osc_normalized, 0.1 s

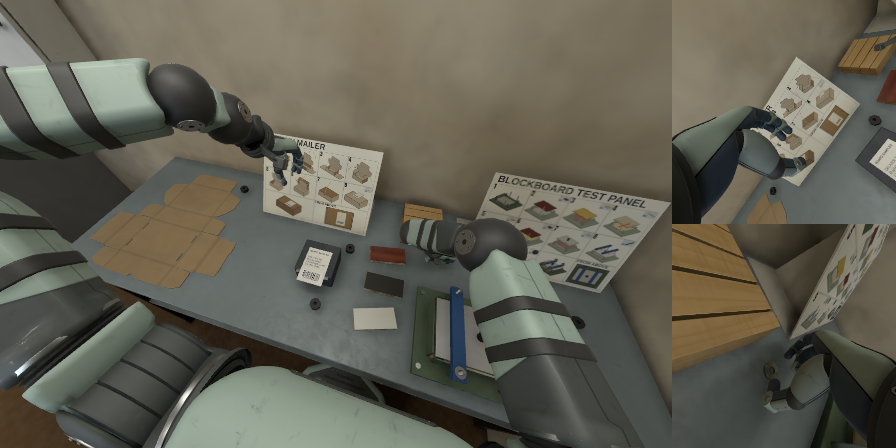R 575 -203 15, 2 -5 -100, 39 -92 5, 22, tips 13 15 91, 14 63 92, 6 37 62, -8 34 56. L 484 244 349, 1 0 -100, -99 17 -1, 36, tips 12 -15 104, 20 -63 105, 6 -63 105, -8 -34 55. Base. Head 17 53. Camera 126 24 695, 58 18 -80, 29 -96 0

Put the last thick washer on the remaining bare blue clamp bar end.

[0.001, 0.000, -0.020, 0.000, 0.000, 0.000, 0.46, 0.000, 0.000, 0.000, 0.000, 0.000, 0.000, 0.000, 0.000, 0.000, 0.000, 0.000, 0.000, 0.000, 0.000, 0.000, 0.000, 0.000, 0.000, 0.12, 0.000, 0.000, 0.000, 0.000, 0.000, 0.000, 0.000, 0.000, 0.000, 0.000, 0.000, 0.000, 0.000, 0.000, 0.000, 0.000, 0.000]
